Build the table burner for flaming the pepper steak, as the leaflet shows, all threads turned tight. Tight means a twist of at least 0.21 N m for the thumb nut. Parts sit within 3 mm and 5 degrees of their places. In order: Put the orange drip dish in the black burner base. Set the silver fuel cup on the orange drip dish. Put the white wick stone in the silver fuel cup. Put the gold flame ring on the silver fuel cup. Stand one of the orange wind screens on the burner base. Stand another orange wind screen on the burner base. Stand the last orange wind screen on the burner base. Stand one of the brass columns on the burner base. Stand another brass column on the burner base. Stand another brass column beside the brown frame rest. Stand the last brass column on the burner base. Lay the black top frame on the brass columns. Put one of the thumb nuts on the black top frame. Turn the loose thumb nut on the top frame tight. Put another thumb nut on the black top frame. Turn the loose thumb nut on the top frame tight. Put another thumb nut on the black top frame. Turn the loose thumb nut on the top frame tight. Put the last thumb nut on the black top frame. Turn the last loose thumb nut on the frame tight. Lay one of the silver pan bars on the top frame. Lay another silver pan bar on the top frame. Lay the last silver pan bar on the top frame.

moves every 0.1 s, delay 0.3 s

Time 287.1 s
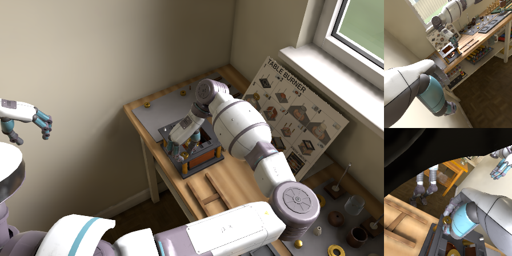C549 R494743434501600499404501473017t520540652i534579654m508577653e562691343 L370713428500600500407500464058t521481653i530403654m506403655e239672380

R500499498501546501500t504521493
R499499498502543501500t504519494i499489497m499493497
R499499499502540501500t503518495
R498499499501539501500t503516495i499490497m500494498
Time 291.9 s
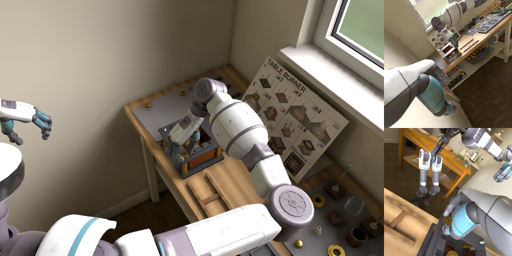C549 R494743434501600499406501466017t520540652i534578654m509576654e561696345 L369713428500600500407500464058t521481653i530403654m506403655e239672380

R500499497501550501500i498485495
R499499498501546501500m500490496
R499499498501542501500
R498499498502540501500e504487475
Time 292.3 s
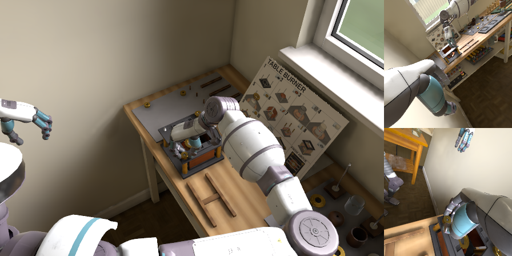C549 R494744434501600499408502538015t520540652i534578654m508573653e567691326 L369713428500600500407500464058t521481653i530403654m506403655e239672380

R498499499502539500500
R498499499501538500500t508528490
R498499500500538500500
R498499500500540500500
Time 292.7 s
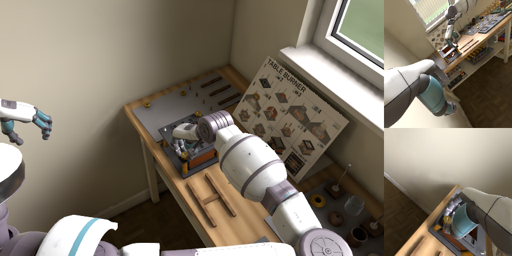C549 R494744433500600499444501583015t519541652i534578654m508574653e568687316 L370713428500600500407500464058t521481653i530403654m506403655e239672380

R498500500501544500500e497515517
R498499501501542500500t511528490m500489495
R499499501501528499500
hold
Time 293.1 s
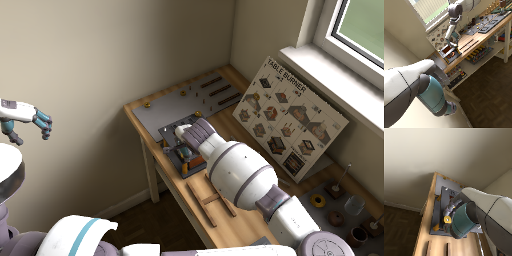C549 R494744433500600499494501600015t518541652i535577654m508574654e568689319 L369713428500600500407500464058t521481653i530403654m506403655e239672380

R500499501500503499500t512528489
hold
hold
R500499501500512500500
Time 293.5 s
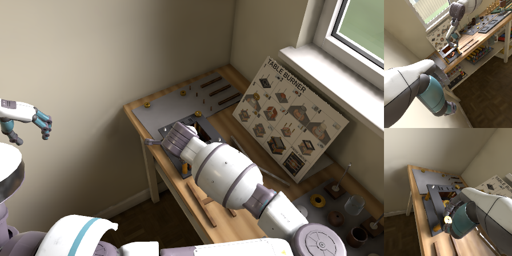C549 R493743433500600500525500597014t518541652i535576654m508575654e567693324 L369713428500600500407500464058t521481653i530403654m506403655e239672380

R500500501500528500500t513528489m499487494
R500500502500541500500e488520544
R500500502499546500500
R500500502499537499500
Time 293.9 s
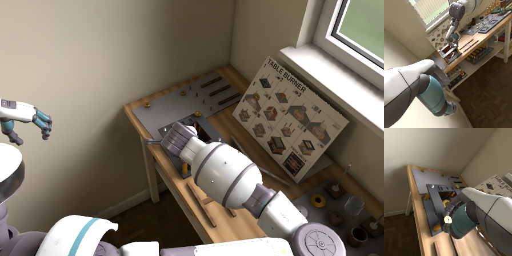C549 R493743433500600500534500594014t519541652i535576654m508576654e566695328 L369713428500600500407500464058t521481653i530403654m506403655e239672380

hold
R502499500500507499500
hold
R502500500t514528489m500485493
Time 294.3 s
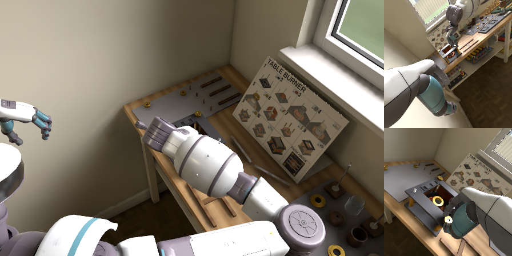C549 R492743433499600500576501565015t519541652i535575653m508577654e560702343 L369713428500600500407500464058t521481653i530403654m506403655e239672380

Rt510520493i497492497m500489495
R502499500t503506499i499498499m500497499
Rt500499500i500501500m499500500
hold
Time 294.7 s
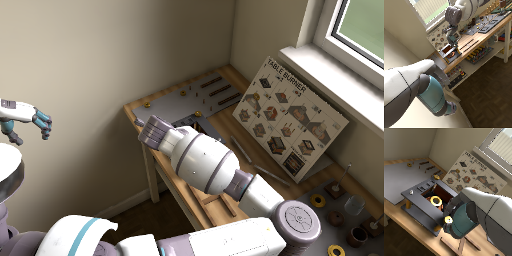C549 R492743433500600500577500564016t519540652i535575653m508578654e560702344 L369713428500600500407500464058t521481653i530403654m506403655e239672380

R502499500t501500500i500501500m500501500
Rt501500500i500501500
Rt501498500i500503500m500504500
Rt501498499i500504500m500503500
R500497500t501498499
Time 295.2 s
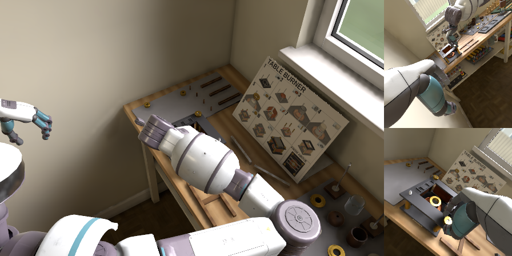C549 R493743433500600500578500563021t518537653i535577654m508579654e560702344 L369713428500600500407500464058t521481653i530403654m506403655e239672380

R500487500i500500499e501493502
R500478504500499500500t501497500i500501500m500502500e500490506
R500478520500495500500t501495501i499504501m501504500e497492512
R499486537499490500500t501496501i499505501m501504500e494497518
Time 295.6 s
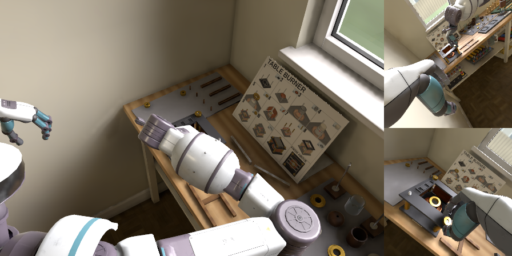C549 R493741434500600500578500563026t519535652i535581654m507582654e560701344 L369713428500600500407500464058t521481653i530403654m506403655e239672380

R500496551499486500500t501497501e492501521
R500504557500485500500i499502500m501501500e490504523
R500508558501484500500e489506522
R500506558502484500500t501500500e488505523
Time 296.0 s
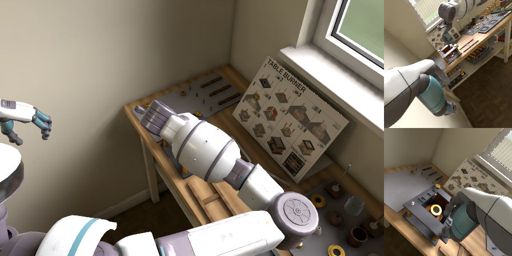C549 R493735446500600499570501572034t520530653i534585654m508586654e558699351 L369713428500600500407500464058t521481653i530403654m506403655e239672380

R500506558502484500500e487503524
R500507558502485500500
R499507559502485500500
R499508559501484500500
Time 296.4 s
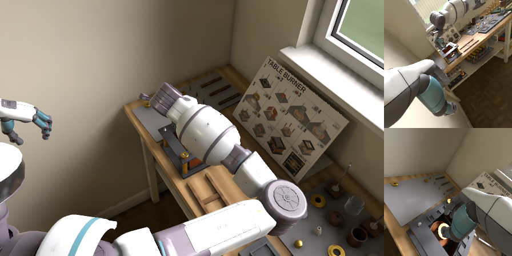C549 R493738469500600498553501585036t521530653i533586654m509586654e553701361 L369713428500600500407500464058t521481653i530403654m506403655e239673380

R500508559501484500500e481503528
R500507558502484500500e480501528
R500507558502485501500e478501530
R500507558502485501500e474502532
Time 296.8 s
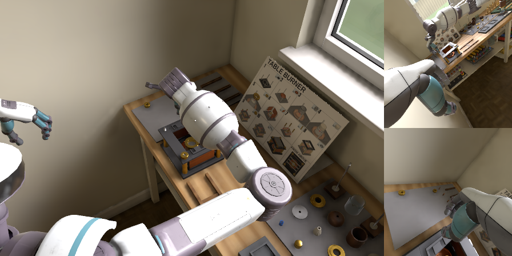C549 R493740492500600498533502594036t521530653i533586654m509586654e546703372 L369713428500600500407500464058t521481653i530403654m506403655e239672380

R500508559502485500500e471501534
R499507559502484500500e466500536
R499509558502484500500e462498538
R500512556502485500500
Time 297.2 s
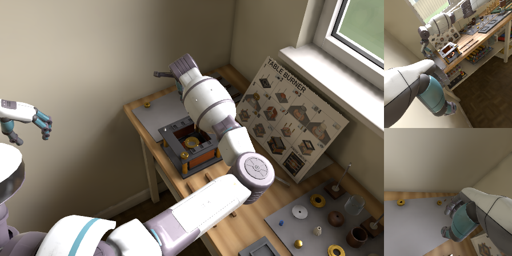C549 R493743515500600498513502599036t521530653i533586654m509586654e535702386 L369712428500600501407500464058t521481653i530403654m506403655e239672380

R500524549502488499500
R500535538502490499500
R500536522
R501528509501498500500
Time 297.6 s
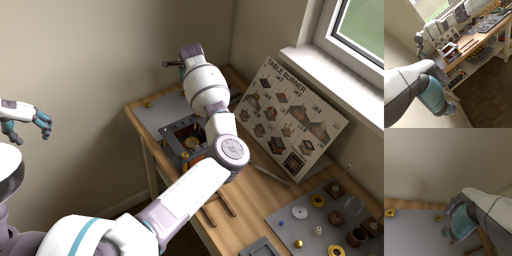C549 R493748537499600499492501600036t521530653i533586654m509586654e518701401 L369713428500600500407500464058t521481653i530403654m506403655e239672380

R501515502
hold
hold
hold
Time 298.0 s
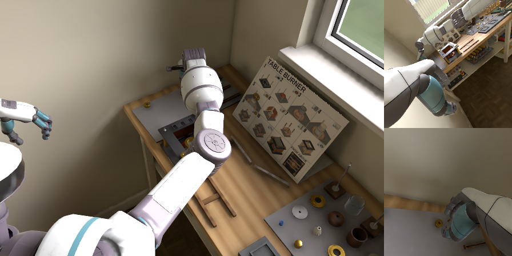C549 R493759543500600499487501599036t521530653i533586654m509586654e510705406 L369713428500600500407500464058t521481653i530403654m506403655e239672380

hold
R500501500
hold
hold
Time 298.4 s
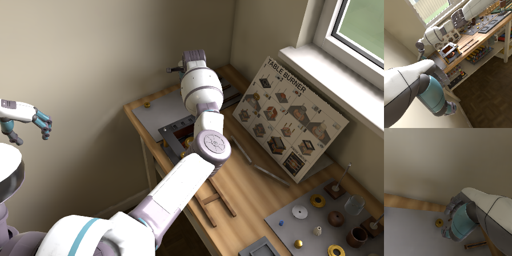C549 R493759543500600499487500599036t521530653i533586654m509586654e511705405 L369713428500600500407500464058t521481653i530403654m506403655e239672380

hold
R500499499
hold
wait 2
R496508501
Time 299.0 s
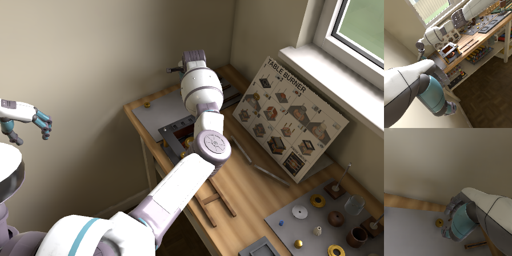C549 R493759543500600500487500599036t521530653i533586654m509586654e511706405 L369713428500600500407500464058t521481653i530403654m506403655e239672380

R492515501
R492522501
R495521501
R498519500
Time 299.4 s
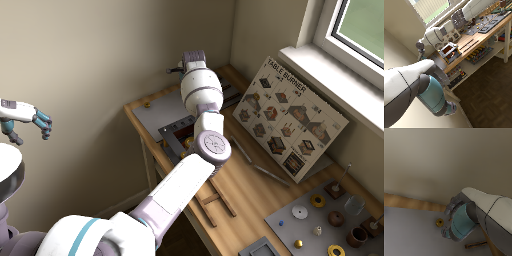C549 R491762543500600499487500599036t521530653i533586654m509586654e510707405 L369713428500600500407500464058t521481653i530403654m506403655e239672380

R499514500e499503499
R500507500
R500502500
hold
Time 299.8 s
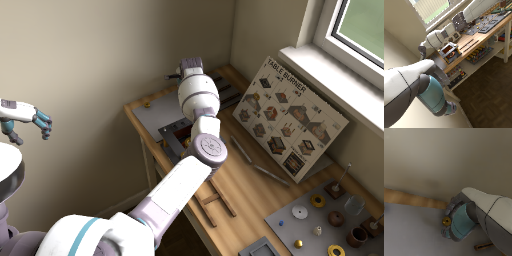C549 R490770543500600499487501599036t521530653i533586654m509586654e508710405 L369713428500600500407500464058t521481653i530403654m506403655e239672380

hold
R500501500t500501500m500499500
R500499500t500504500i500496500m500495500
Rt500508500i500493500m500492500
Rt500510500i500490500m500490500
Rt500503500i500496500m500495500
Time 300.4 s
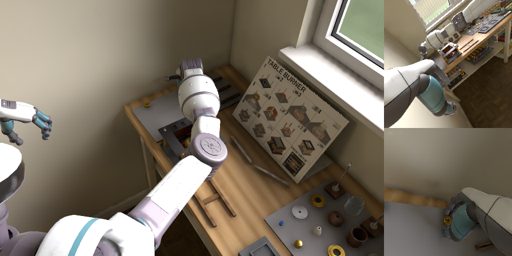C549 R490770543500600499487501599033t521531653i533585654m509584654e508709406 L369713428500600500407500464058t521481653i530403654m506403655e239673380

Rt500498500i500501500m500499500
Rt501510497i499496499m499496498
Rt502522493i499490497m499491496
Rt503525492i498488496m499489495
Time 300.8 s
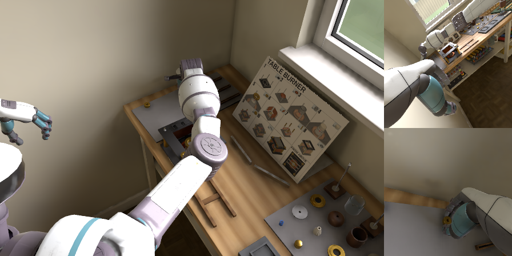C549 R490769543500600499487500599022t521536653i534579655m509577655e509709405 L369713428500600500407500464058t521481653i530403654m506403655e239673380

Rt502522493i498488496
Rt502523492i498486495m500488495
Rt502524492
hold
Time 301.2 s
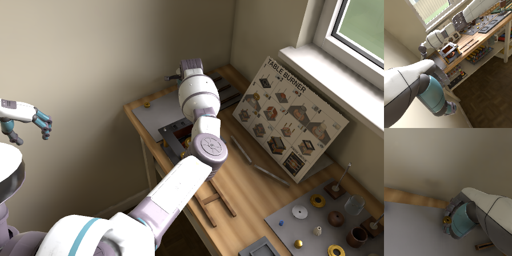C549 R490769543500600500487500599017t522540652i533578654m508575654e509710405 L369713428500600500407500464058t521481653i530403654m506403655e239673380

R500493500t502525491i498486496
R500481500
R501465496501499499500
R504452490500497499500t502523492i498487496
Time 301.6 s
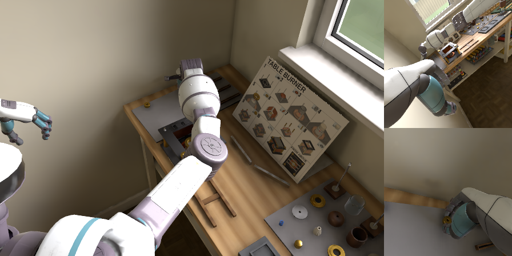C549 R490769543500600499487501599017t521539652i534578654m509575653e509709405 L369713428500600500407500464058t521481653i530403654m506403655e239673380

R509450478500493500500
R515458465500489501500e540488474
R521473452499486501500t502522493i498488496m499490496e547495464
R524481447499485501500e547499459
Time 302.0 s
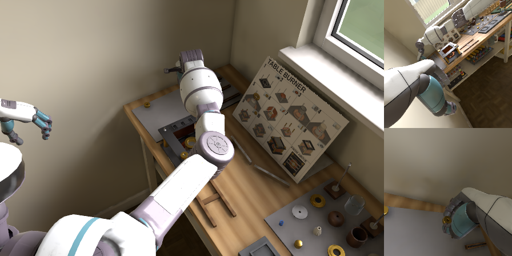C549 R491752539501600500483500599017t522539652i534578654m509575654e516704402 L369713428500600500407500464058t521481653i530403654m506403655e239672380

R523487444499484501500t502521493e543503457
R523490444499483501500e540502456
R523488444499483501500t502520493m499491496e536499457
R523490443498483501500e532499458
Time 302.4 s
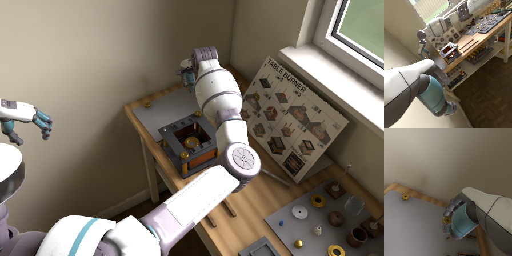C549 R500743519501600501464500593017t522539652i534578654m509575654e534703386 L370713428500600500407500464058t521481653i530403654m506403655e239673380

R523488444499483501500e529497458
R523490443499483501500t502521493e527496458
R524489444499483501500e525494458
R524490443498483500500e522494460
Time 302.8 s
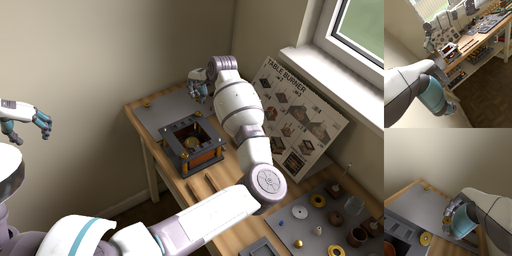C549 R508739497501600501443500582017t522539652i534578654m509575654e548703369 L369713428500600500407500464058t521481653i530403654m506403655e239672380

R523489444498483500500e520492460
R523490444498483501500e518490460
R523491446499483501500
R522496447499484501500
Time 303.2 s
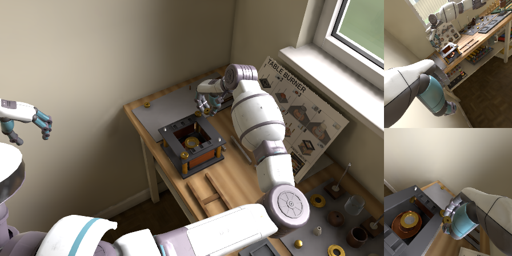C549 R517734475501600501426500567017t522539652i534578654m509575654e558700352 L369713428500600500407500464058t521481653i530403654m506403655e239673380

R517507459498488500500
R509518479498494500500
R502520495
R500513501499499501500
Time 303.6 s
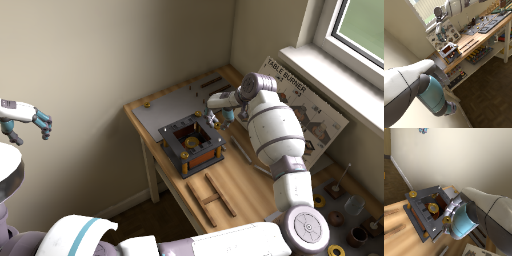C549 R526732454501600501414500551017t522539652i534578654m509575654e563697336 L369713428500600500407500464058t521481653i530403654m506403655e239672380

hold
R500500500
hold
hold
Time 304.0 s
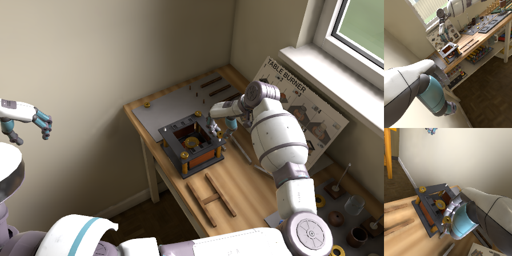C549 R526738453500600500412500548017t522539652i534578654m509575654e564698335 L369713428500600500407500464058t521481653i530403654m506403655e239672380

hold
hold
hold
R499504500
